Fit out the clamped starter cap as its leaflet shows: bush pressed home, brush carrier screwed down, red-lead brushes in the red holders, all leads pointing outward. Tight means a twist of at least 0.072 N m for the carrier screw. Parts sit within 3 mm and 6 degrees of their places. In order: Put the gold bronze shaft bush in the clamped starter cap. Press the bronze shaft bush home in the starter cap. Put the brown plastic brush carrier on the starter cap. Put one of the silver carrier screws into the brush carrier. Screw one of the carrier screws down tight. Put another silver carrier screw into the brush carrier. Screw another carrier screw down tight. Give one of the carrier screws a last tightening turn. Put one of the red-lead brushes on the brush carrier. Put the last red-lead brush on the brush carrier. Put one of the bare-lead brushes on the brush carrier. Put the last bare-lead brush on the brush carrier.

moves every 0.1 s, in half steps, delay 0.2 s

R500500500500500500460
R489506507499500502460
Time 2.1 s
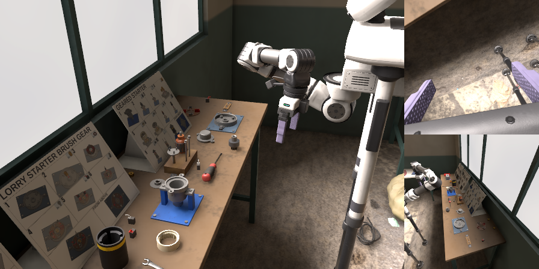C528 R562639508491600498551506586110e543602594

R475518517499500504460
R458530531498502506500
R446538543498502508460
R438540562498504512460
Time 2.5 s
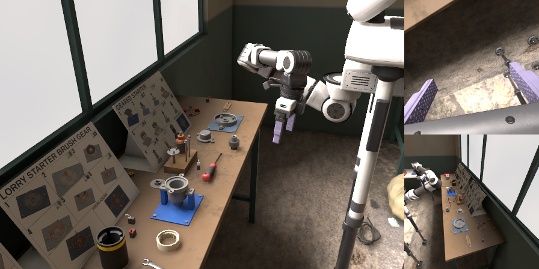C528 R558642510490599497551508586097e543603596

R433540581497504516464e549530600
R436538599497502516500e568532613
R441534609499502516500e576548615
R446528613499502516500e581562607
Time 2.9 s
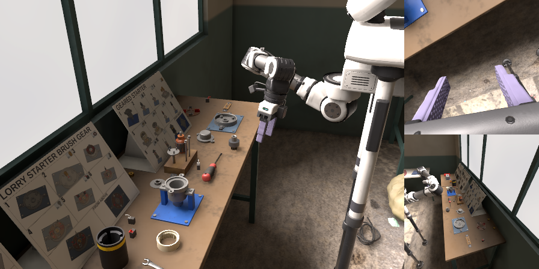C528 R545650524481598495552514584059e549611612

R451524617499502516500e590572599
R454520620499500516500
R454520620501500517500
R456518620503502518500
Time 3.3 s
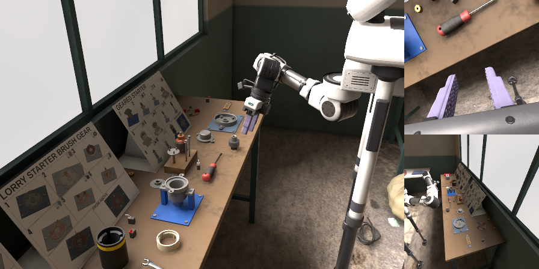C528 R534656548470595494551522583040e566623635

R456516620503502516500
R456516622503500516500
R454516622503500516500
R454516622505500516500
